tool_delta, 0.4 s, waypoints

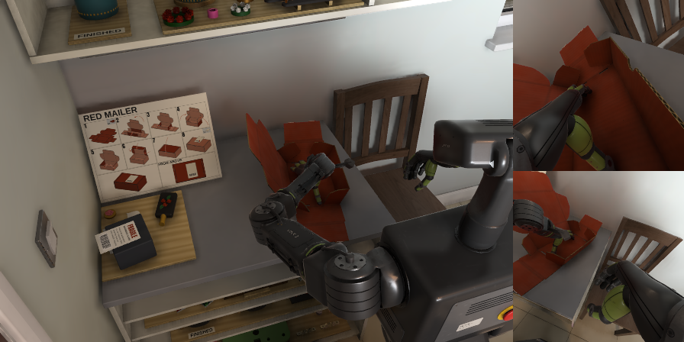R 432 863 909, -34 93 -12, -28 2 96, 38, tips 15 21 124, 21 74 125, 4 73 125, -13 74 122, -28 76 109. L 151 1017 1050, -1 100 2, 23 2 -97, 96, tips 17 37 105, 21 -130 107, 3 -132 107, -13 -131 105, -30 -124 85. Base. Camera 1794, -2 66 75, 100 3 0

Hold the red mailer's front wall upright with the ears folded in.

R500500500t500501500i500500500m500500500r501500500l500500500 L499534508497500536500t499498503i500500500m502509505r500500500l500499499 B500500500
